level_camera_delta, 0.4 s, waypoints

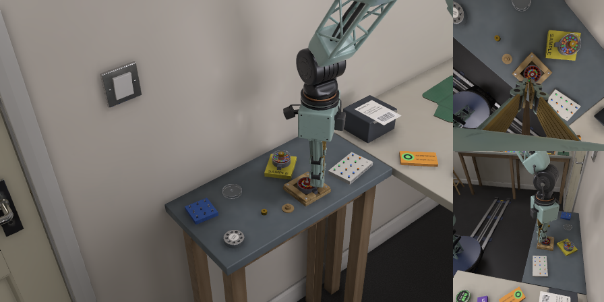R 177 933 1105, 1 100 0, 32 0 95, 3. Camera 990, -4 60 80, 100 7 0

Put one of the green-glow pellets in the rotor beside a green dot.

R501506500500500501497
